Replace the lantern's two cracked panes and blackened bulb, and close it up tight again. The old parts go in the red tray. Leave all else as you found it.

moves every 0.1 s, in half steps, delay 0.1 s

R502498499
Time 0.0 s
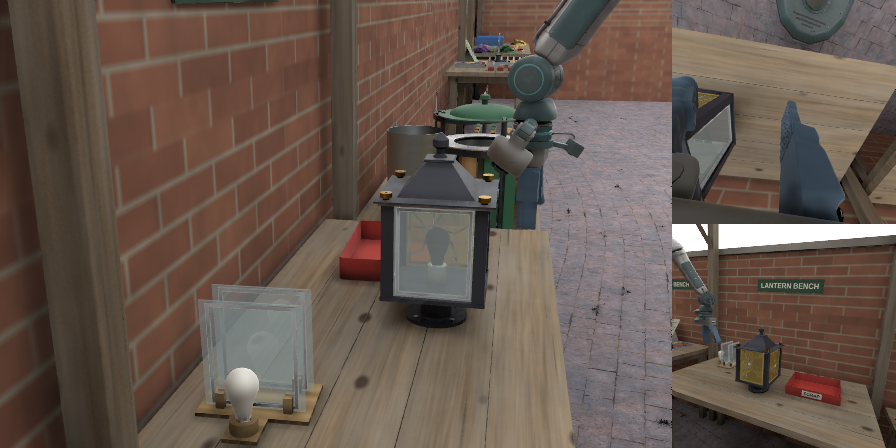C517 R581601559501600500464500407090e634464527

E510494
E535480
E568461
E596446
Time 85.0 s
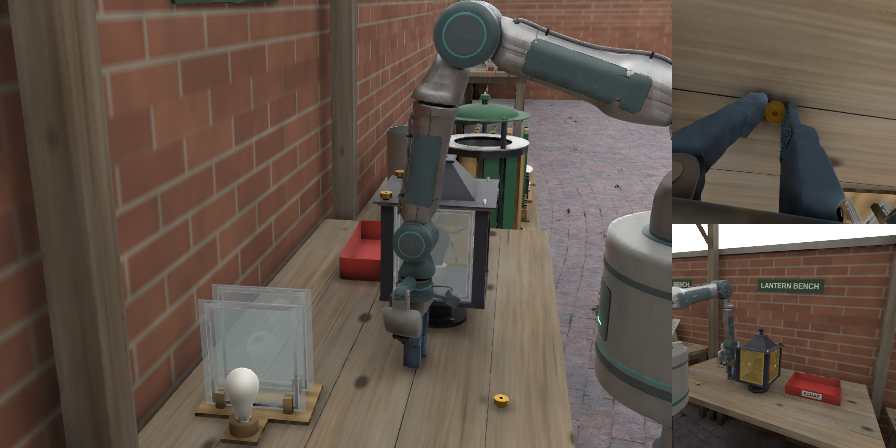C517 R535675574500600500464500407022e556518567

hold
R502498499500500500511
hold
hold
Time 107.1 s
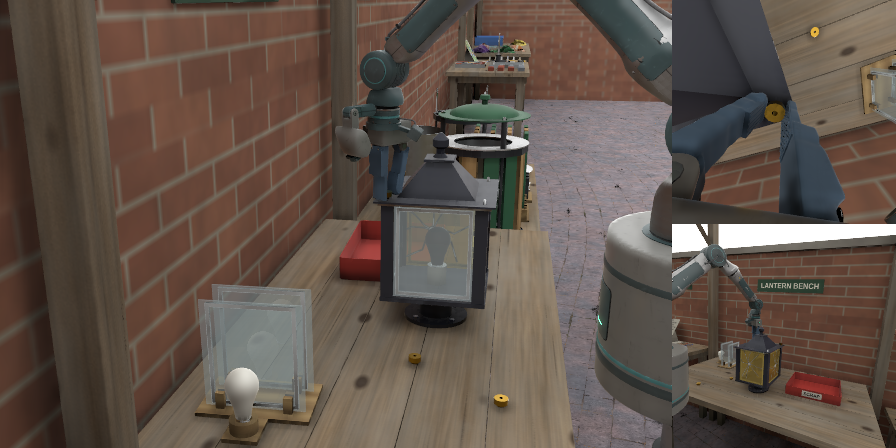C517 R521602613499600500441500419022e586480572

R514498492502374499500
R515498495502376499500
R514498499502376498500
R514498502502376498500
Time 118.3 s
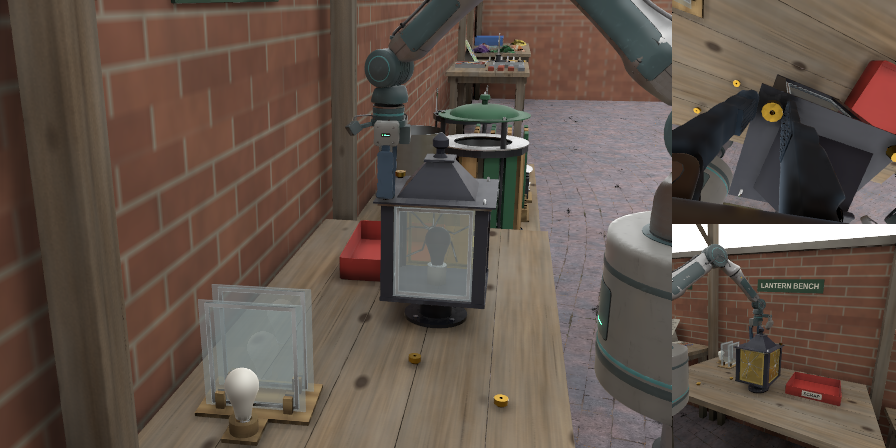C517 R524602619500600500521500598033e587480575

hold
hold
hold
hold
R501498497500500500495
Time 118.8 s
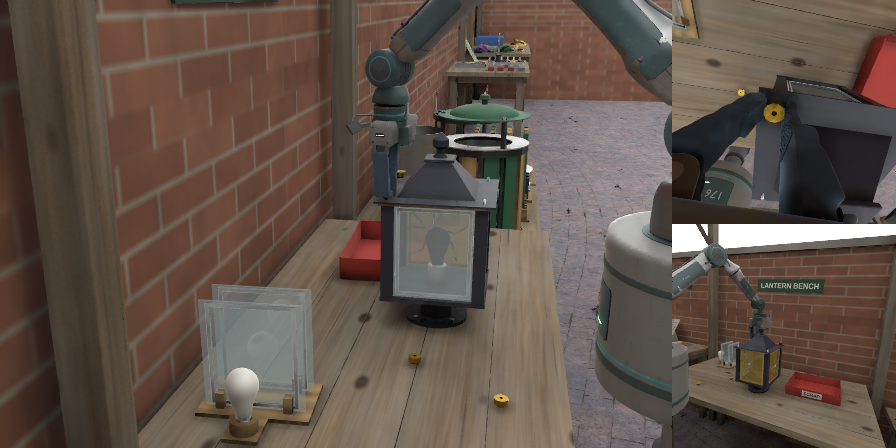C517 R524602618500600500535500594024e587480574

hold
hold
R499498496500472500500
R497500497500442500500
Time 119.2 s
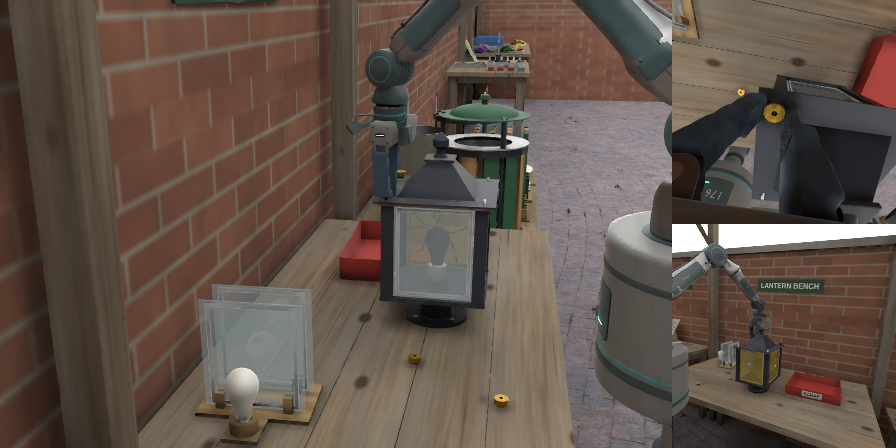C517 R524602618500600500529500596024e587480574

R492500496500410500500
R491500495500392500500
R490498492500382500500
R490498490500382500500
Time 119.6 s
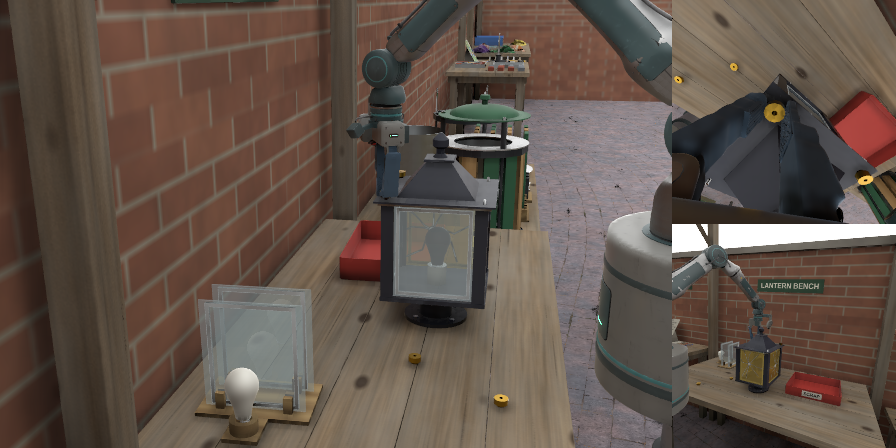C517 R522602618500600500461500592023e586481574

R492498488500380500500
R493498485500380500500
R496498484500380500500
R497498483500382500500
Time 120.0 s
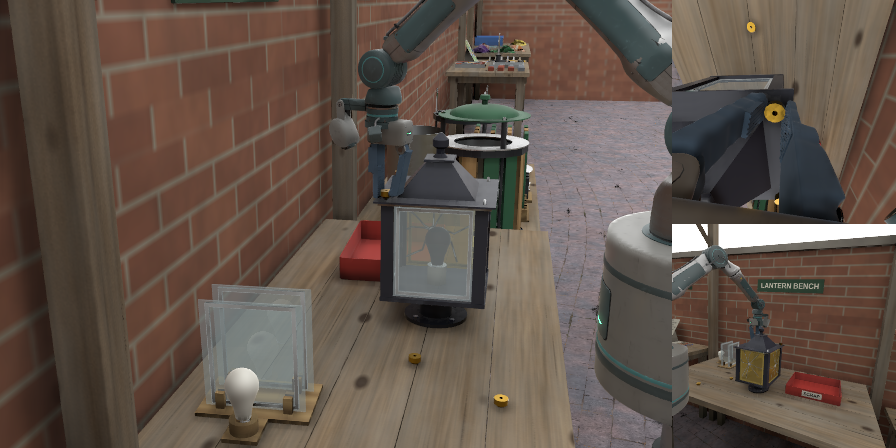C517 R521602617500600500409500542022e585481574

R500498483500382500500
R504498483500380500500
R505498482500380500500
R509498484500380500500
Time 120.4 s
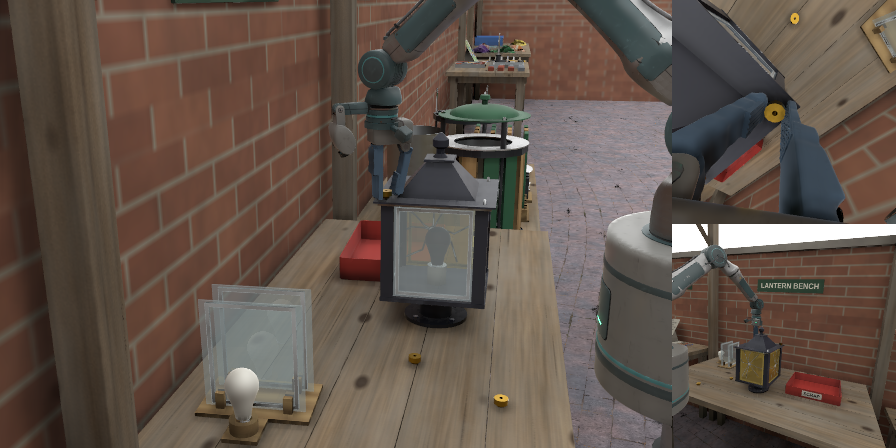C517 R521602614500600500412500452022e586480572

R510498485500382500500
R513498488501382498500
R514498489500380497500
R514498493501380497500
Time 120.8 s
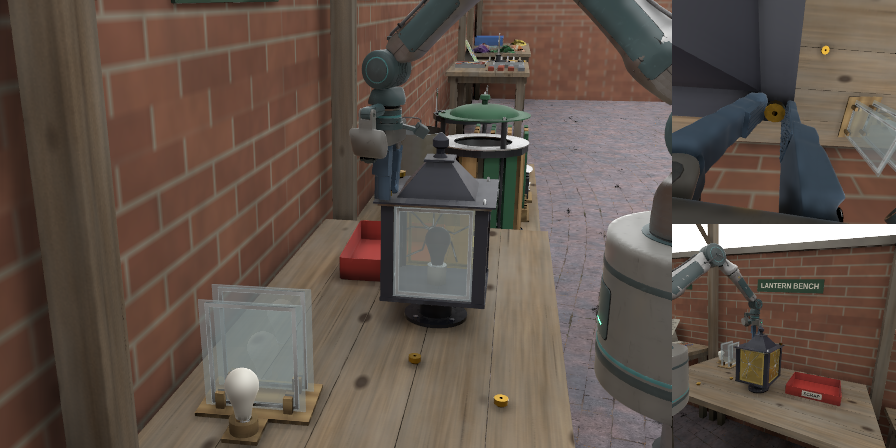C517 R522602613499600500466500406023e587479572

R515498494500382498500
R516498497500382500500
R514498500502380498500
R514498503503382499500
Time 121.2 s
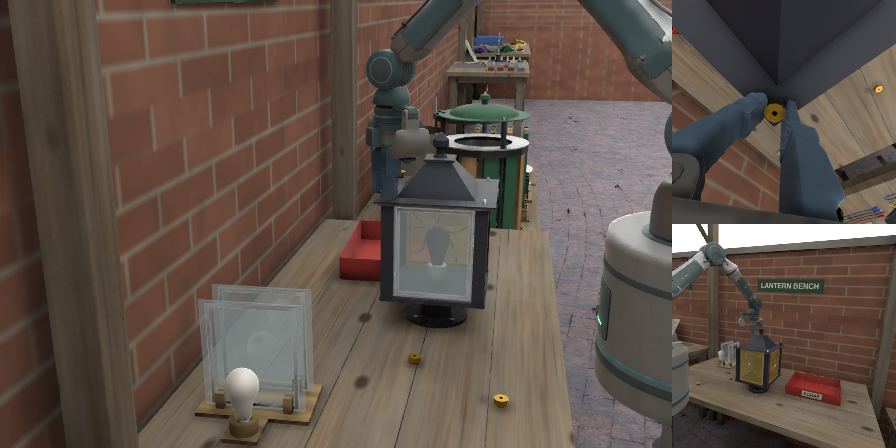C517 R525602613500600500556500417023e588478572

R509498504501398498500
R508498503500422500500
R506498501500456500500
R504498498500482500500
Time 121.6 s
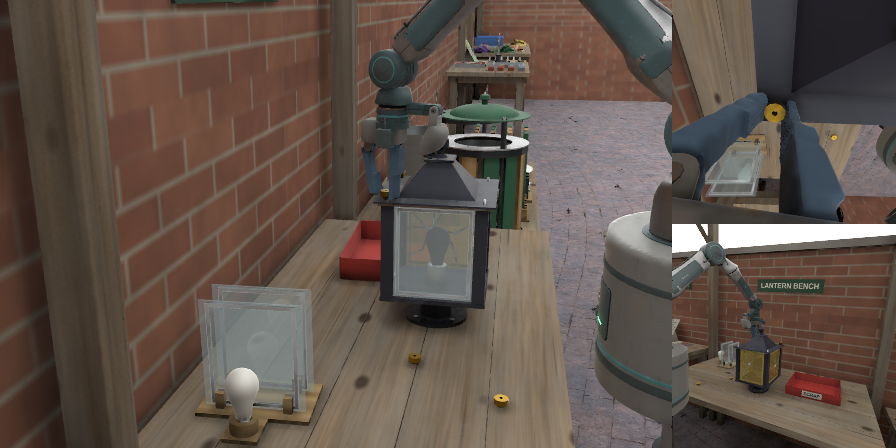C517 R526602614500600500592500460023e588478572

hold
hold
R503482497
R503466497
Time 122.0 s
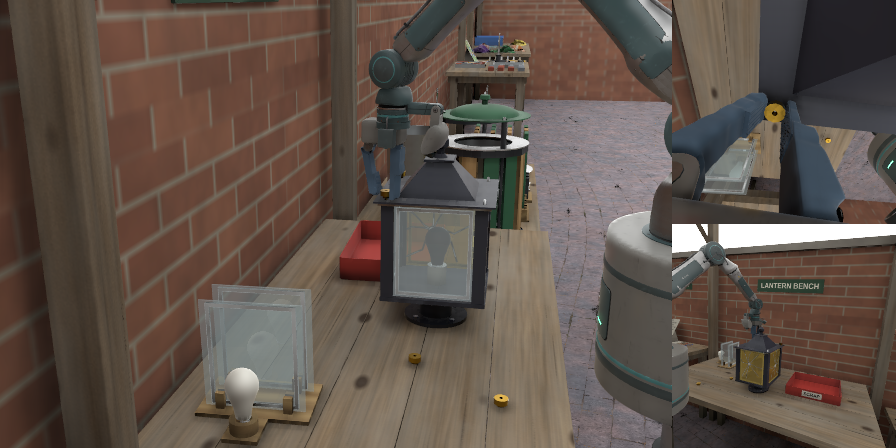C517 R526601614500600500592500462023e589478572

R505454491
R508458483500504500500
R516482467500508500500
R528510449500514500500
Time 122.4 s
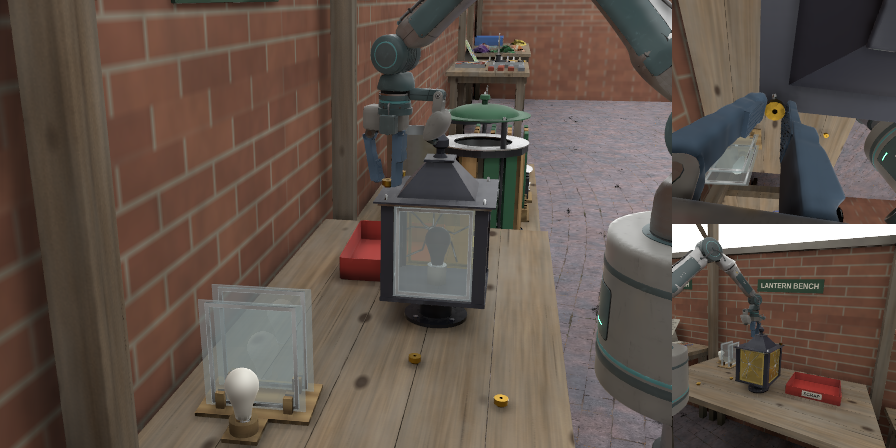C517 R527594611500600500591500459023e592473569

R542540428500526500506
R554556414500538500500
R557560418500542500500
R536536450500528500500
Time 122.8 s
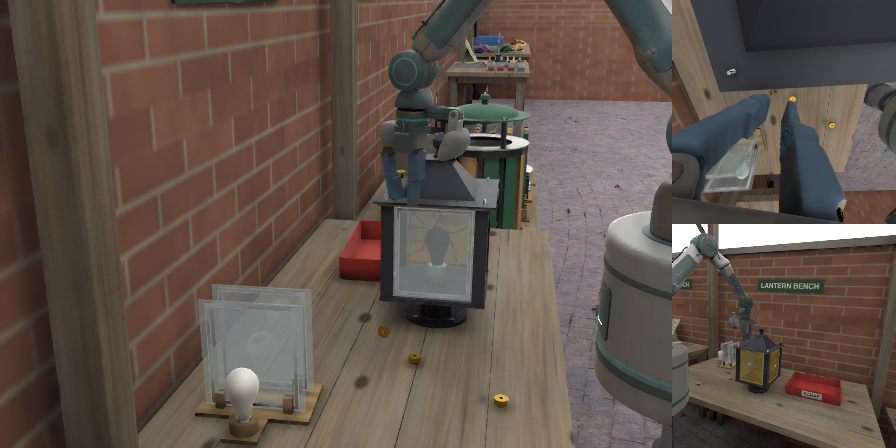C517 R537605596500600500580500439019e594470563

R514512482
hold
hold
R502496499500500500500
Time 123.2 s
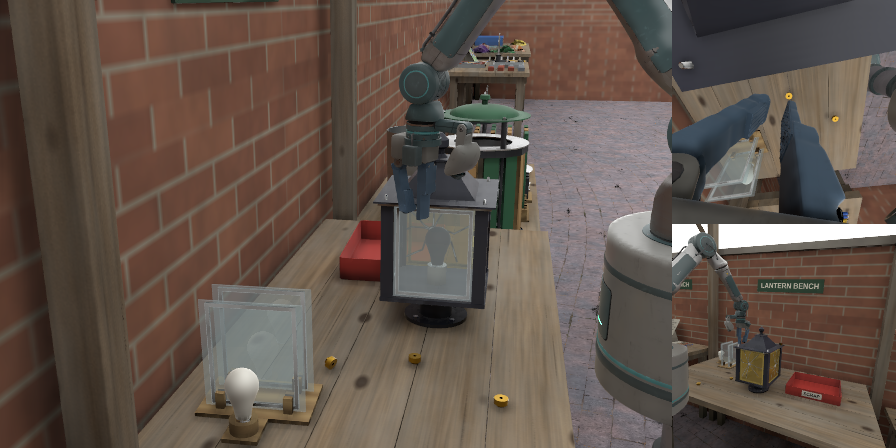C517 R539606594500600500577500436019e594470563

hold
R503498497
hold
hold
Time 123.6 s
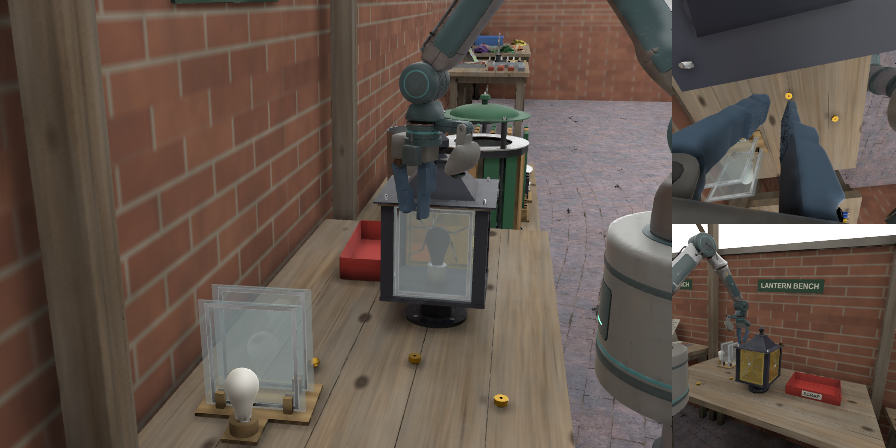C517 R539606593500600500576500436019e594470563

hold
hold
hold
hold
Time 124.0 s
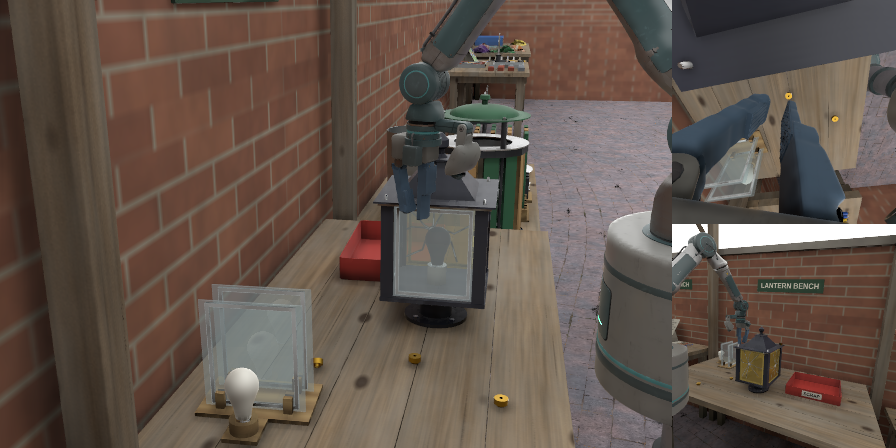C517 R539606593500600500577500436019e594470563

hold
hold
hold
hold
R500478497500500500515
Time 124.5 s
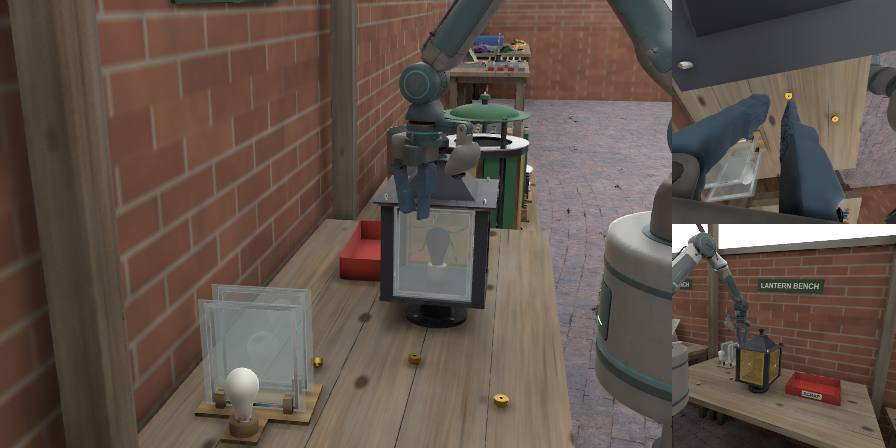C517 R539606593500600500577500436019e594470563

R499460496
R491448489501498502500
R481456484501496502500
R464486476500492500500
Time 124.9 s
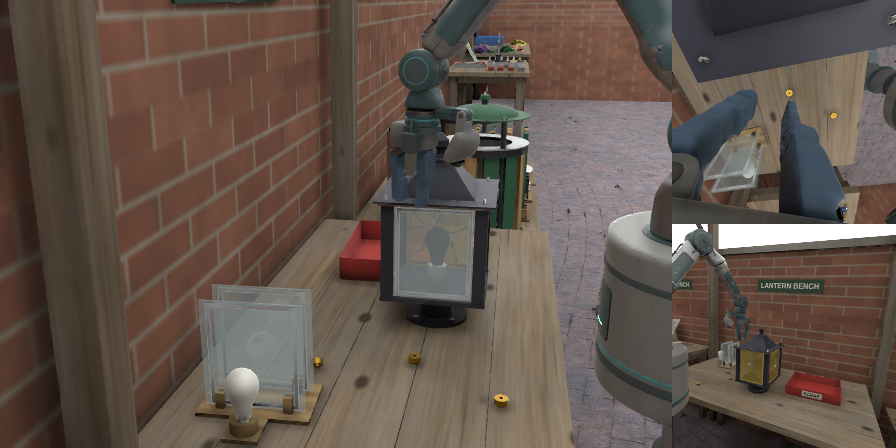C517 R537598592499600501577501437034e597467559

R450520471499490498500
R437554466499488498500
R429574464500488500500
R427584465501488502500
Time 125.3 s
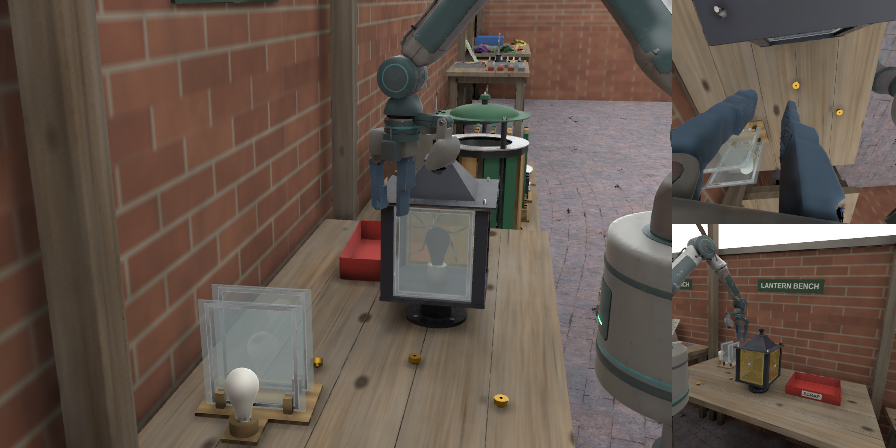C517 R525607586501600500582500443034e586474559

R427588466500488503500
R428590469499488503500
R428592470499488503500
R430594470499488503500
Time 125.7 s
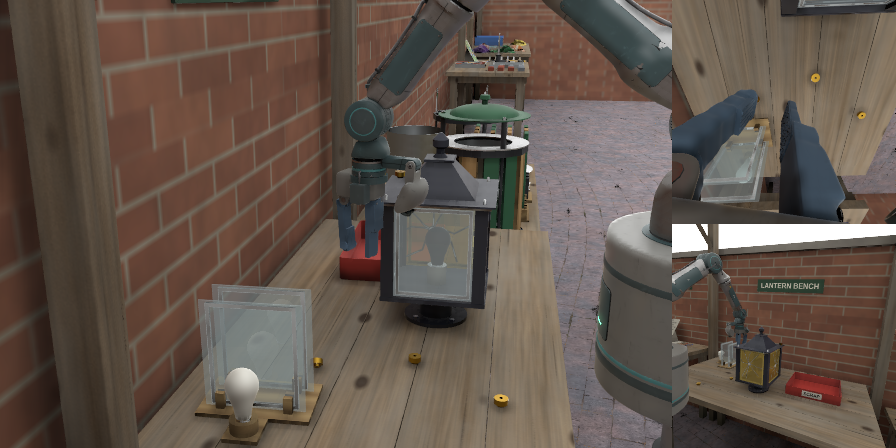C517 R509626579501600500587500450034e570490559

R434596471498490501500
R440600474501492502500
R446602475501492502500
R458598479
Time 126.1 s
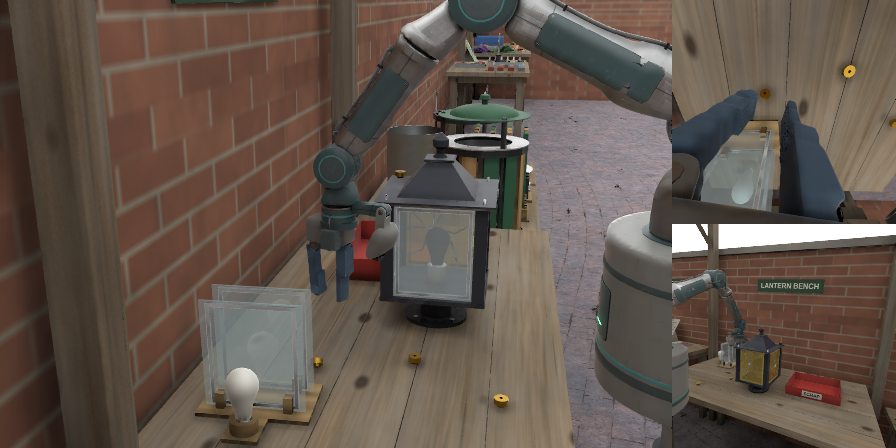C517 R497646574501600500590499456034e557509558

R468590485499496503500
R483568493
R494546496
R500520500
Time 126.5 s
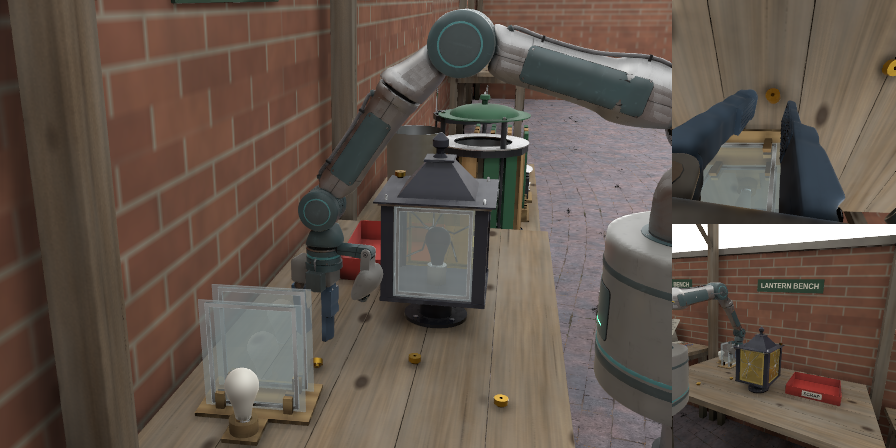C517 R492660571501600500590499457034e551521558

hold
hold
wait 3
R504498503
hold
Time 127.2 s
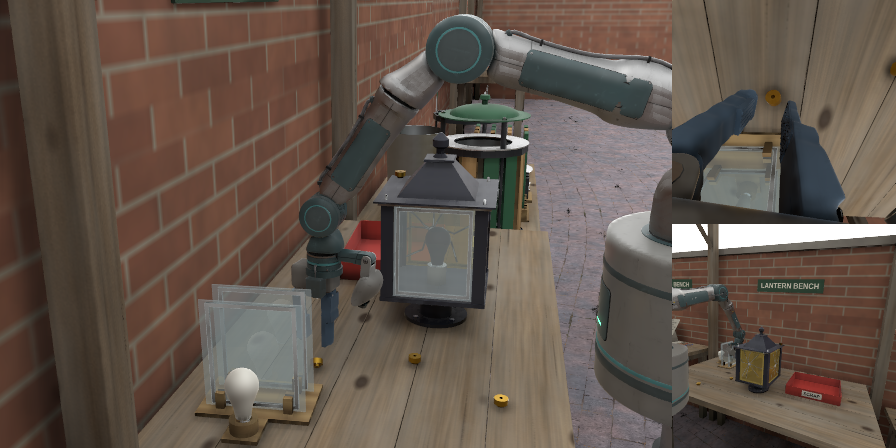C517 R492662572500600500590500457034e551523558

hold
hold
R501478502500498500500
R500456504497496499500
R498424505493488499500
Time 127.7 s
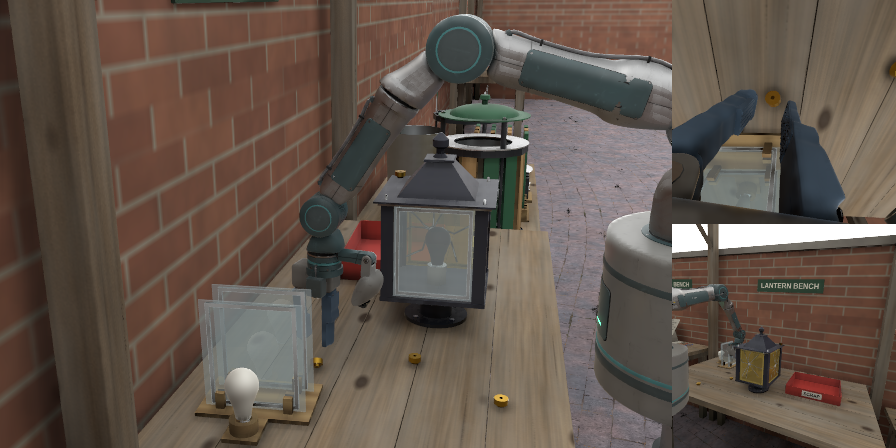C517 R492660572500600500591500458034e552520558

R499404507488478497500
R497388508484472494500
R497386508484472491500
R497402505487478494500
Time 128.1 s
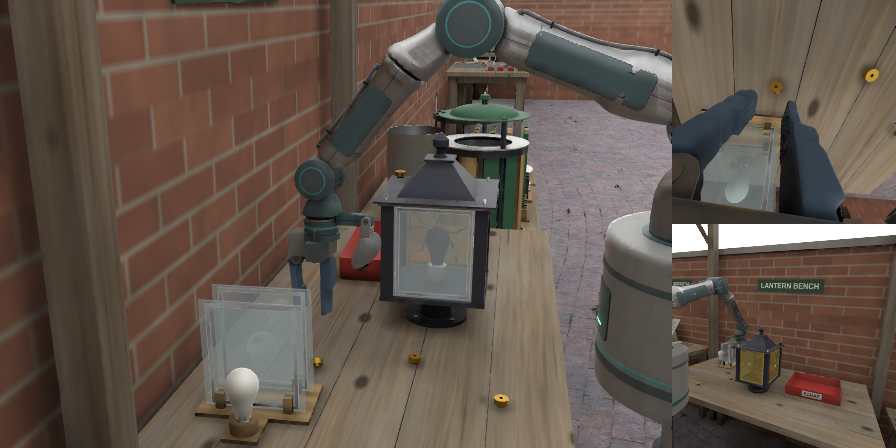C517 R491641573504600491596494472034e557510560

R499428504490482494500
R502468501493488496500
R504506499495490497500
R507548495493490495500
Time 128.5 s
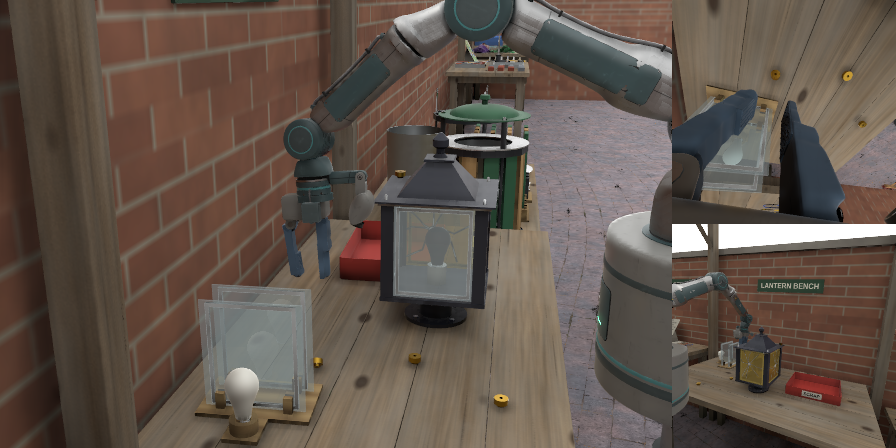C517 R491630574509599486598489484034e558508561

R505578493493486495500
R507602491491484495500
R507614489493484495500
R507614491494488497500
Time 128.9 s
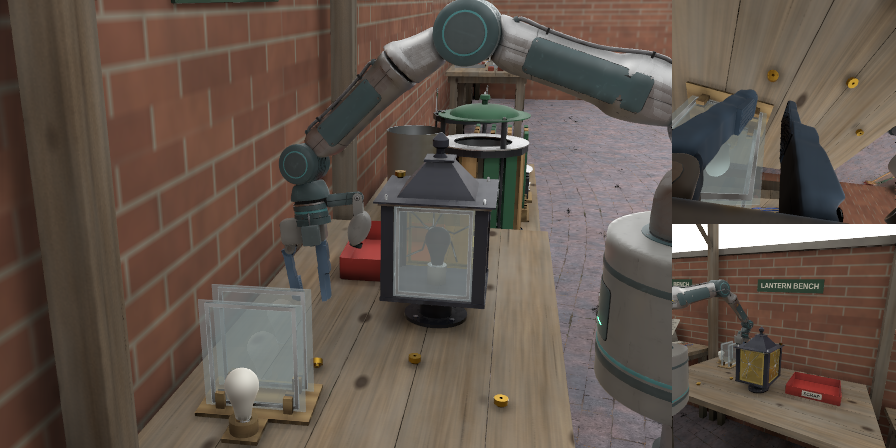C517 R491643573513598482599485493034e554519563

R506604494496492498500
R504582496
R504560496
R502542498
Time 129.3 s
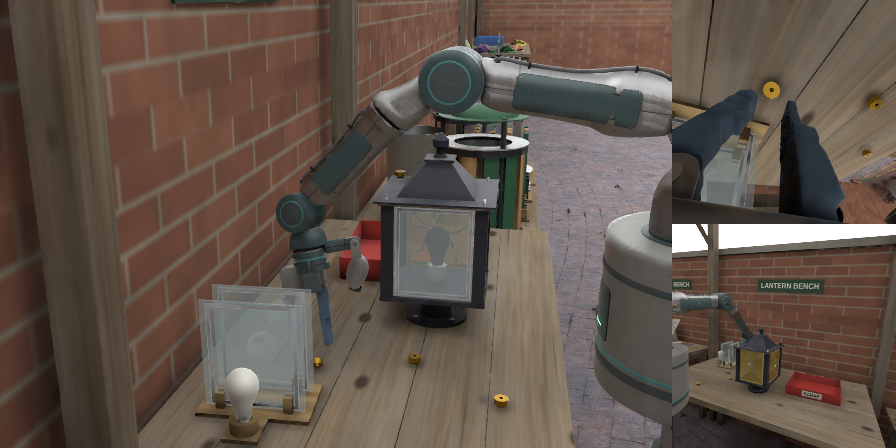C517 R492665572517596480598482500034e549538564

R502534500
R502518500
R502506500
hold
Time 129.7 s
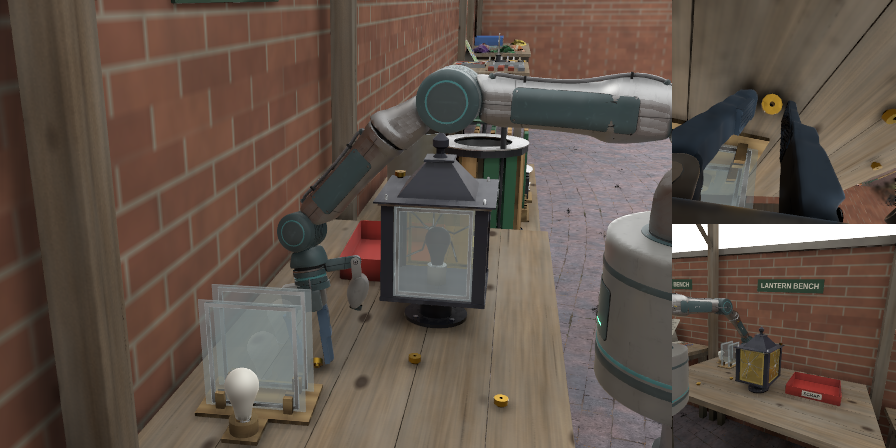C517 R492673571517597480599483500034e548544565

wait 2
R502498500
R502502500
R504506500
R504508500
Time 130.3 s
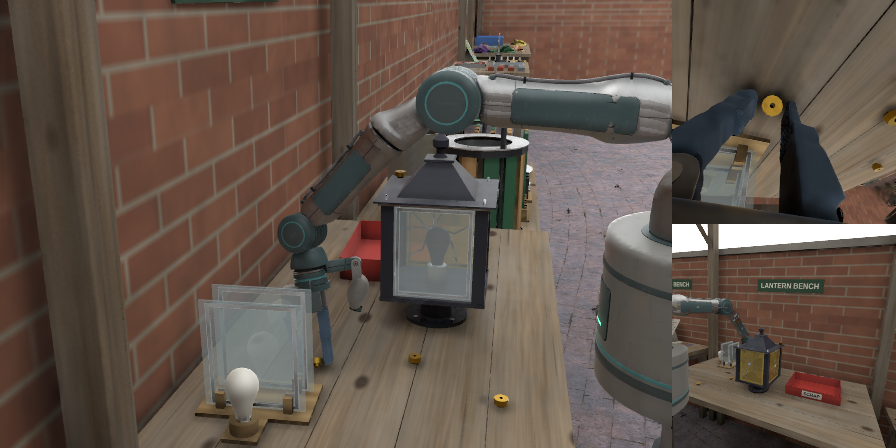C517 R492673572517597480599483500034e548545565

R502508500
R502508500
R502496500
hold
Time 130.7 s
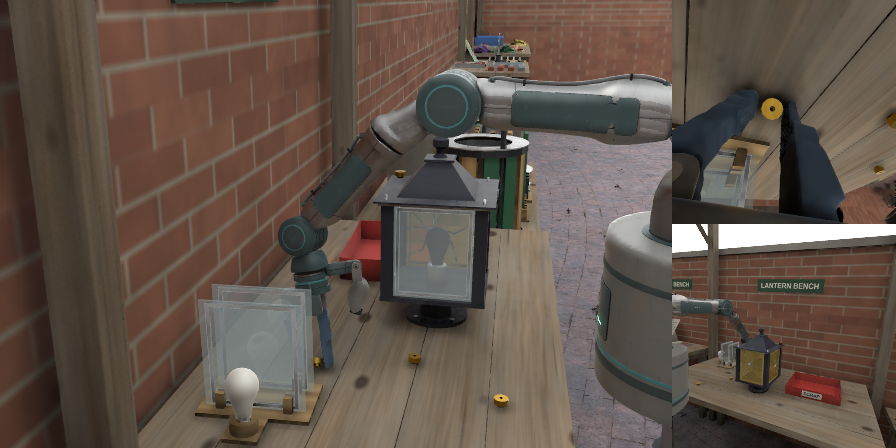C517 R492674572516597480599484500034e548546565

hold
R504498498
hold
hold
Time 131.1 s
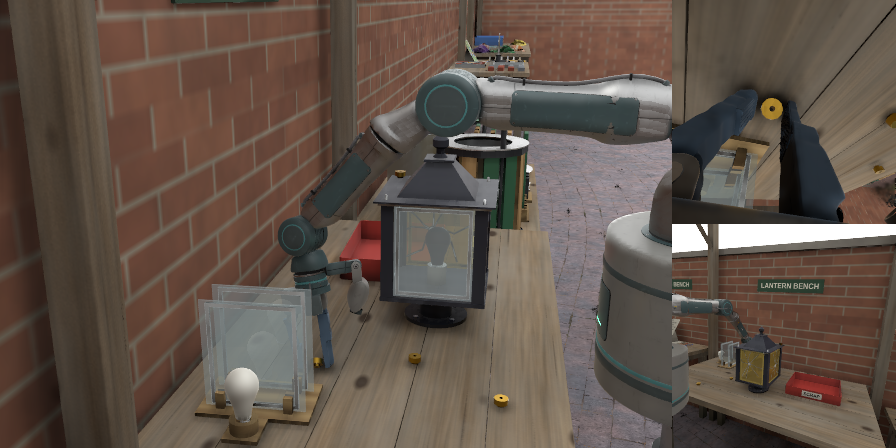C517 R492674572516597480599483500034e548546565

R498498500
R496498500500498500493
R496500500
R500502498
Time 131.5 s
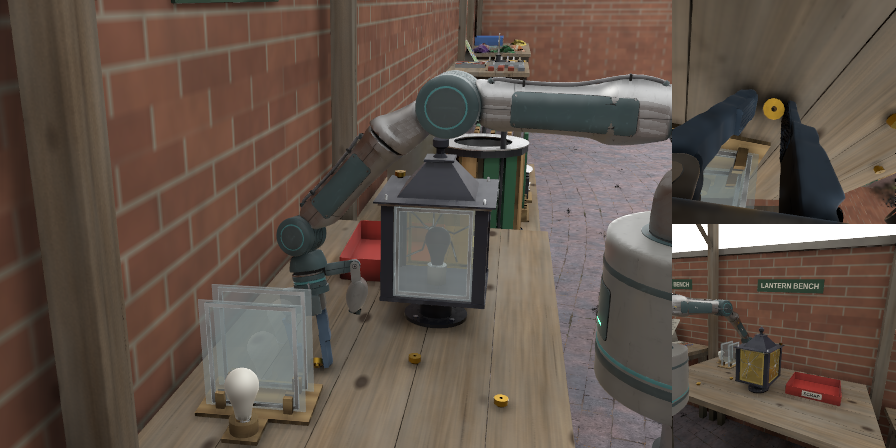C517 R492674572517597480599483501034e548546564

hold
hold
hold
R502500500500500500493
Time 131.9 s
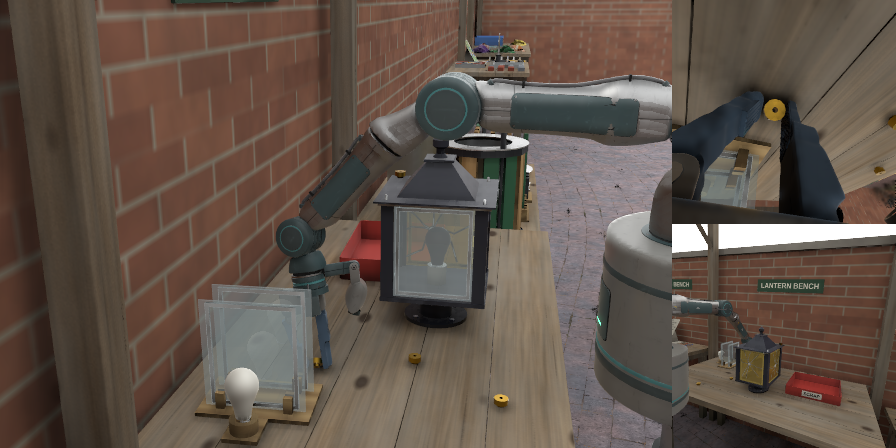C517 R491675572517597480599483501027e548547564

hold
hold
hold
R504484500500500500497
R506466500
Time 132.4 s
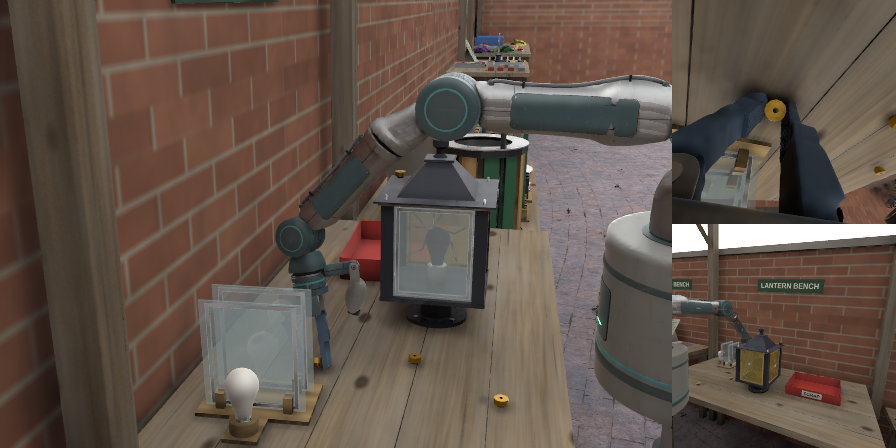C517 R491675572517597480599483501023e548547564

R514442500502502500500
R530432497506504500500
R560428496512510500500
R588432492520514499500
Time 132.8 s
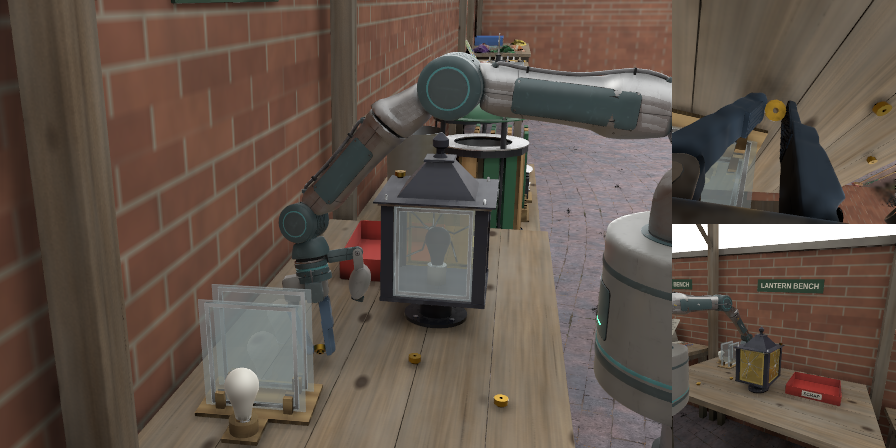C517 R495664571516597483599483498023e550530563

R610444493526518496500
R618458491528520495500
R624474492529522494500
R627482493529522493500
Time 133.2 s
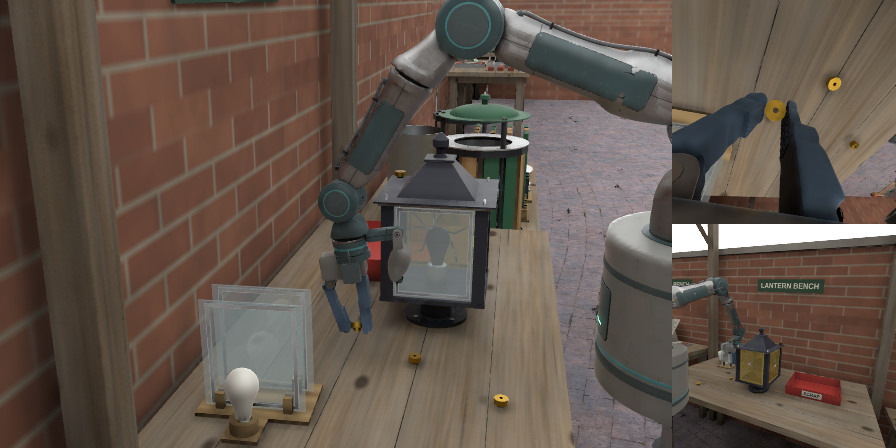C517 R514655570516599496597484485023e556512559

R627490492529522492500
R628498493530522488500
R629506492532522487500
R628510493532522487500
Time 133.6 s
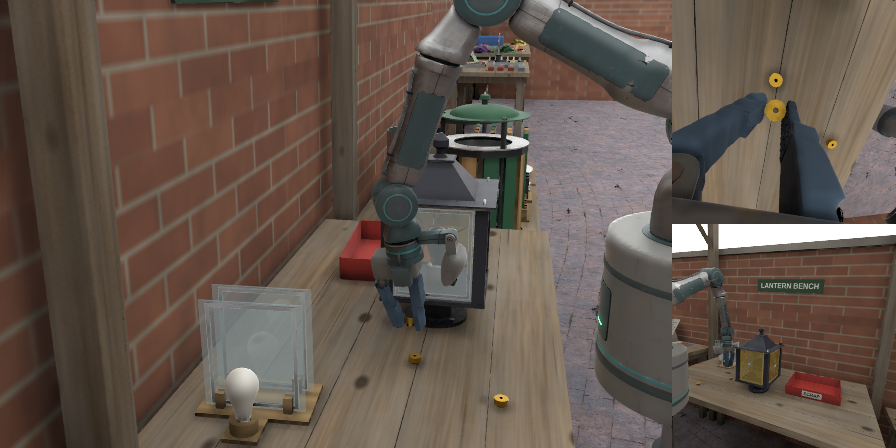C517 R542653569522596515592485465023e560500552

R628518493531524486500
R627526492531524485500
R618538493526520485500
R603548493521516489500
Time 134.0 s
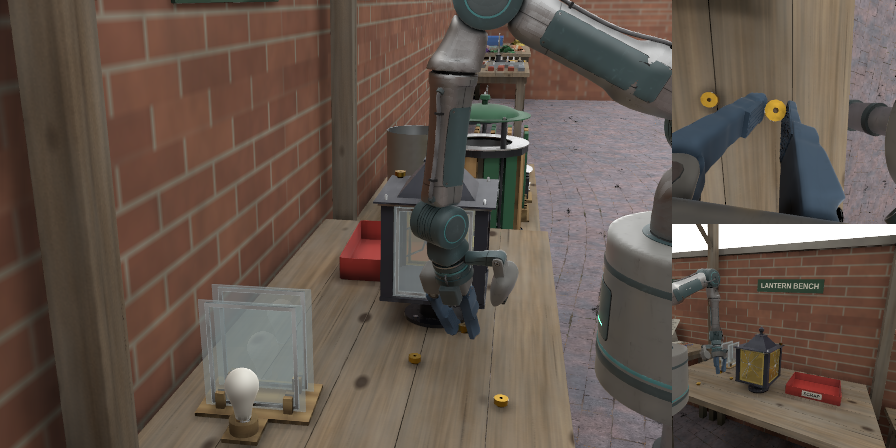C517 R564656567532590529585486449023e557503547

R571554496514510492500
R538554498507506496500
R514546500
R506536501
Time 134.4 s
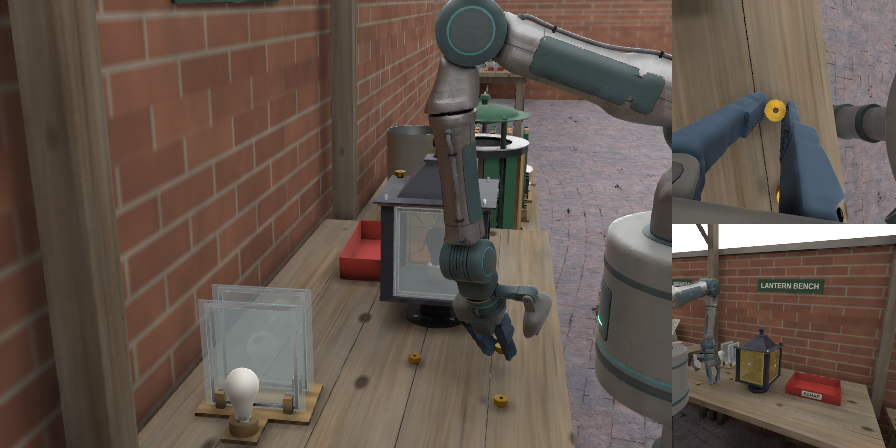C517 R580668567539585536580488441023e549519545

R503520501
hold
hold
hold
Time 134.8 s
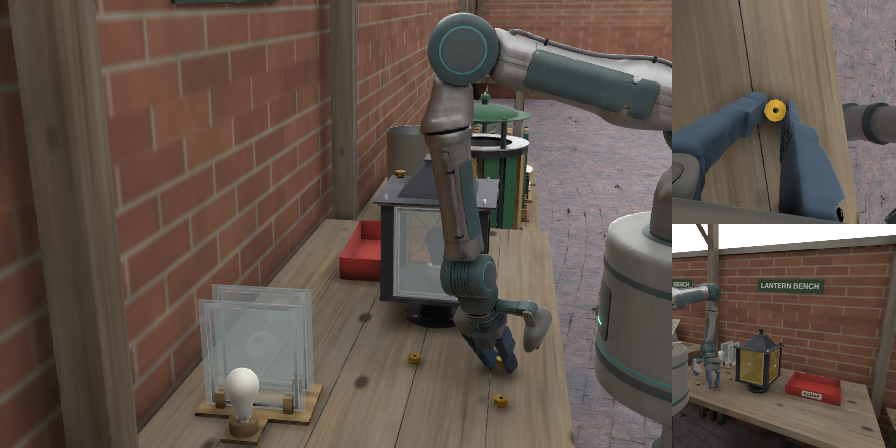C517 R580672567540585536580487441023e548522545

hold
R502500499
R502504499
R502506499
R503508501
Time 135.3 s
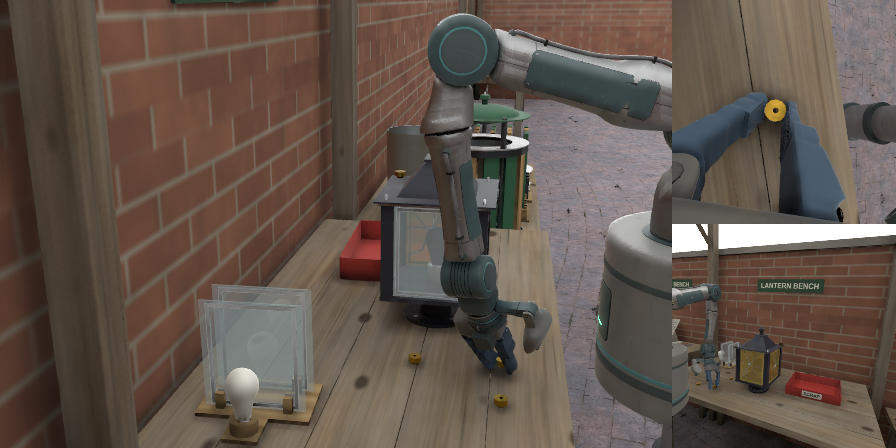C517 R580672566539585536580488441023e548523545

R503508501
R503508501
R503498501
hold
hold
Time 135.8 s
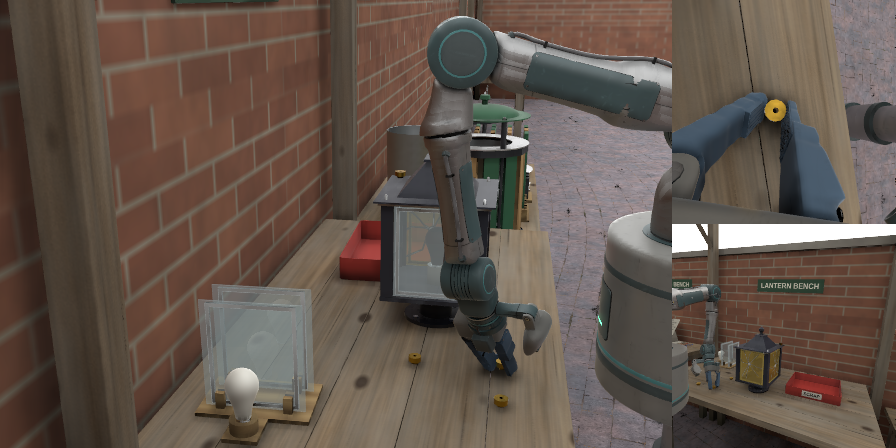C517 R580673566539585536580488441023e548524545

hold
hold
hold
R503498501500500500511
hold
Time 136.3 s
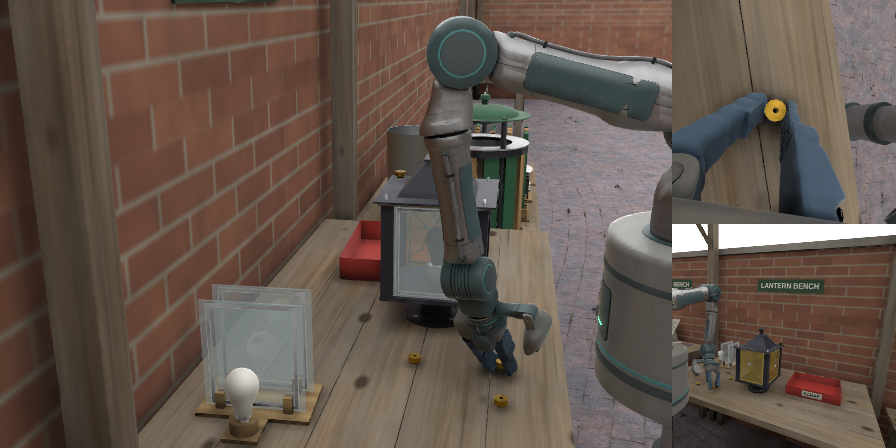C517 R580673566539585536580488441023e548524545

hold
hold
hold
R506498498
R508498497
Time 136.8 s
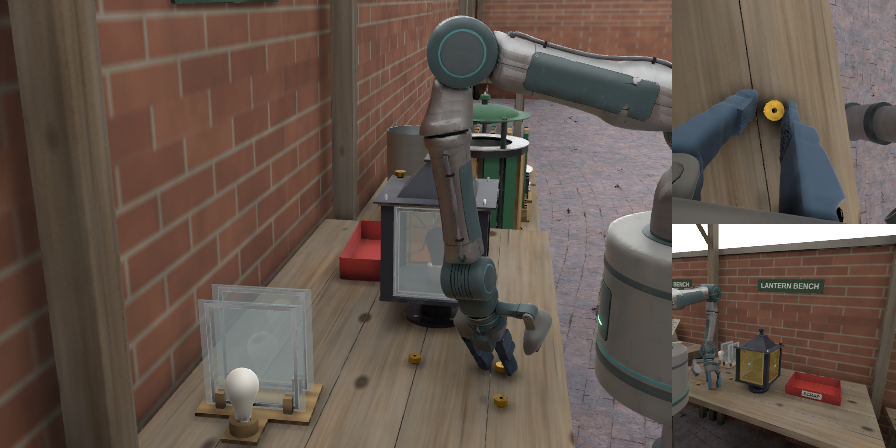C517 R580673566539585536580488441034e548523545

hold
hold
hold
R502478499
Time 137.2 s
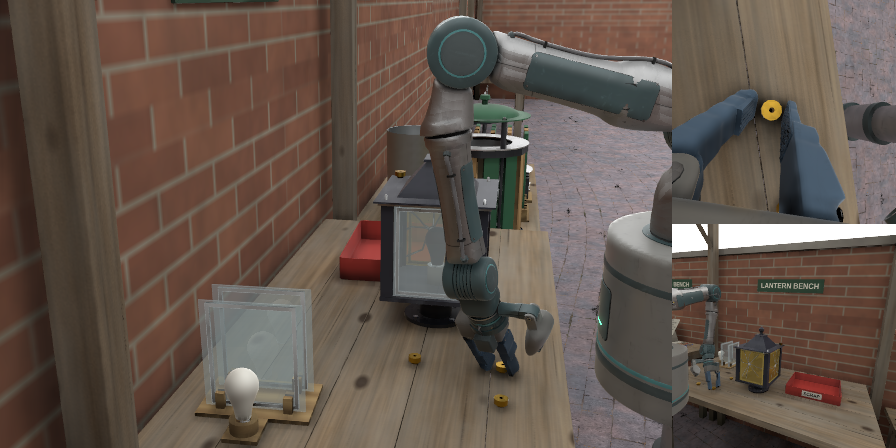C517 R580673566540585536580487441034e548524545

R502454499
R499420498498506501500
R497398499498516501500
R488382496498536504500
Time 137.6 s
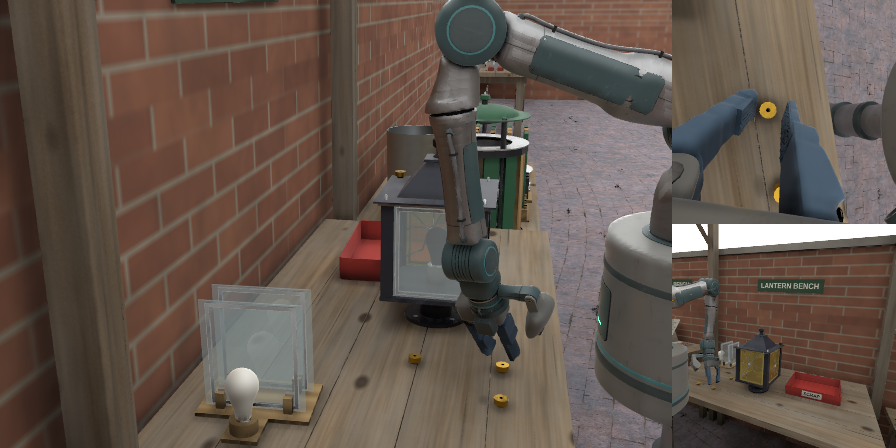C517 R580659566540585533577488438034e554509545

R478376493496556505500
R465376492495580509500
R455378495494598511500
R441384500496606512500
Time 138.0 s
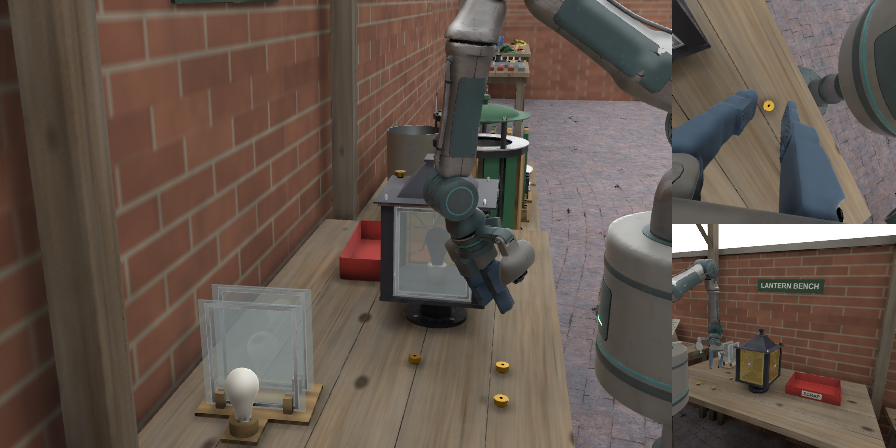C517 R573635564546589509538490408034e570486552

R431388505499608513500
R422396515501608513500
R416400526503610512500
R414406541505610511500
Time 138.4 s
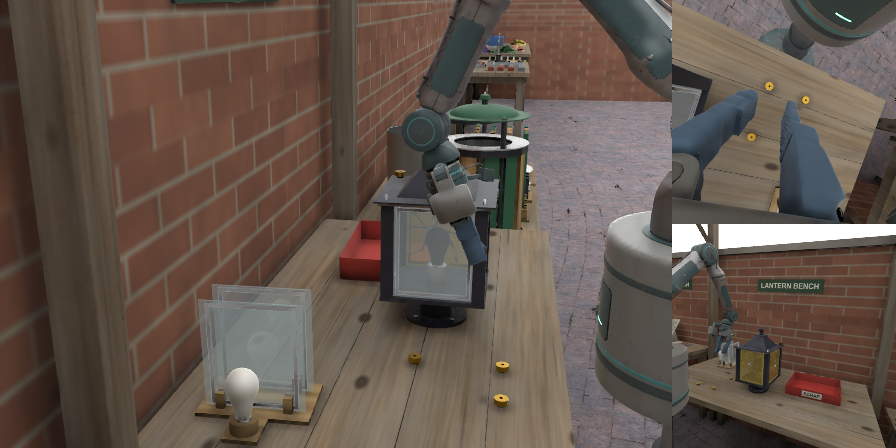C517 R558614567532592480466491406034e586475560

R414412553508610510500
R416420567509608509500
R421426580512608505500
R427434593513608503500
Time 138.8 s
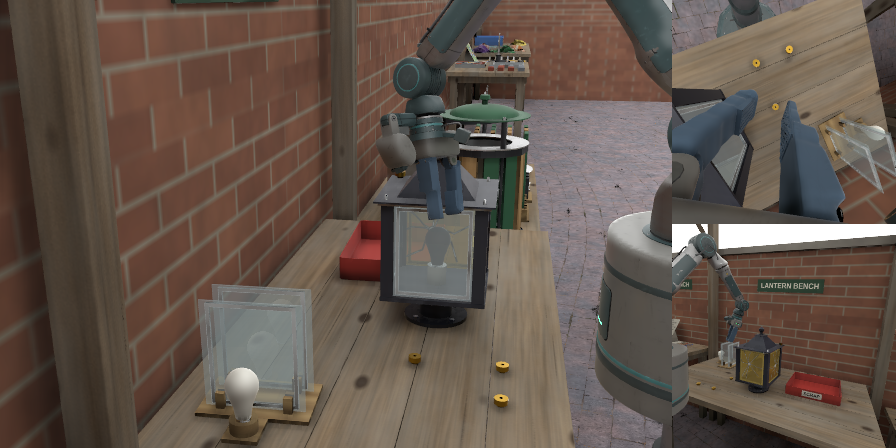C517 R541598579507595471411493455034e595470564

R436440599513608500500
R446448609513608500500
R456454616512606497500
R468462623511606493500
